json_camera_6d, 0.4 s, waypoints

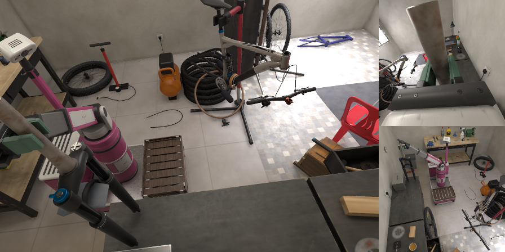R -301 16 419, 99 -15 0, 11 75 -65, 28. Camera 1775, -9 -65 -76
{"arm": {"position": [-0.301, 0.016, 0.419], "rotation": [-0.099, -0.645, -0.758, 0.113, 0.749, -0.653], "gripper": 0.028}}

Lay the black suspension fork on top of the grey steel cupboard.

{"arm": {"position": [-0.300, 0.021, 0.424], "rotation": [-0.104, -0.644, -0.758, 0.113, 0.749, -0.652], "gripper": 0.000}}
